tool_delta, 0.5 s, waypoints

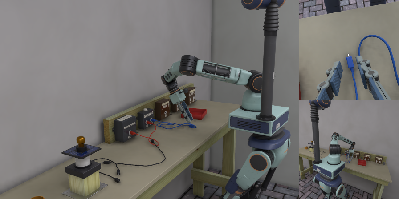R 223 652 1973, 44 87 -21, -44 0 -90, 33. Base. Camera 704, -1 26 97, 100 3 0

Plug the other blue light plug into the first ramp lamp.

R492500524500500501496 B500500500
